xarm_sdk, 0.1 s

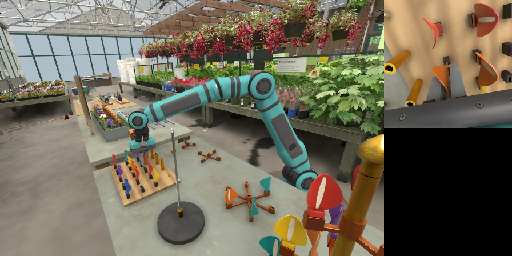R 623 -621 65, 4 -2 -100, 93 -36 5, 9. Base. Camera 1072 18 509, -75 -56 -35, -58 81 -5
arm.set_servo_cartesian([622.7, -620.9, 65.4, 177.3, -0.1, 68.8])
arm.set_gripper_position(71)
base.move(0.0, 0.0, 0.0)

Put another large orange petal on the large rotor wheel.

arm.set_servo_cartesian([614.2, -597.5, 90.4, 177.3, -0.1, 71.7])
arm.set_gripper_position(0)
